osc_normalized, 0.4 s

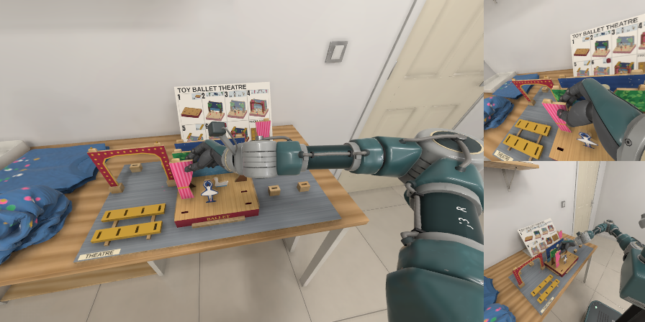R 521 5 181, 16 79 -59, 99 -15 7, 1, tips 16 39 124, 24 55 125, 7 55 126, -10 43 56, -22 42 51. Base. Head -17 40. Camera 134 -28 500, 74 -22 -64, -29 -96 0

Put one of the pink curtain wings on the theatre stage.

[0.000, -0.001, -0.034, 0.000, 0.000, 0.000, 1.00, 0.000, 0.000, 0.000, 0.000, 0.000, 0.000, 0.000, 0.000, 0.000, 0.000, 0.000, 0.000, 0.000, 0.000, 0.000, 0.000, 0.000, 0.000, 0.000, 0.000]
